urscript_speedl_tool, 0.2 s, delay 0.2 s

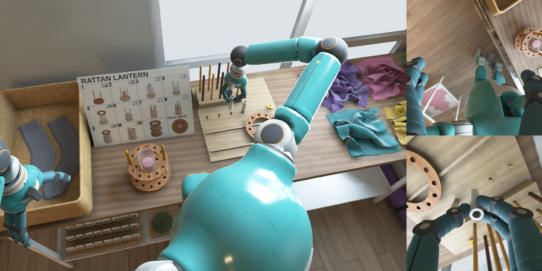R 157 1019 805, 0 100 0, -95 -1 32, 7, tips 0 -12 145, 12 10 147, -12 12 146. L -317 665 219, 0 100 1, 39 -1 92, 126, tips 0 75 145, 12 -74 147, -12 -74 147. Base. Camera 1162, 3 85 52, 100 -4 0

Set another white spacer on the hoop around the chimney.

speedl(in_tool([0.179, 0.094, -0.089, -0.04, 0.04, -0.27]), a=5) # right
rq_move(255) # right
set_thumb([0.000, 0.000, 0.000]) # right
set_index([0.000, 0.000, 0.000]) # right
set_middle([0.000, 0.000, 0.000]) # right
speedl(in_tool([0.000, 0.000, 0.000, 0.00, 0.00, 0.00]), a=5) # left
rq_move(0) # left
set_thumb([0.000, 0.000, 0.000]) # left
set_index([0.000, 0.000, 0.000]) # left
set_middle([0.000, 0.000, 0.000]) # left
set_base([0.000, 0.000, 0.00])
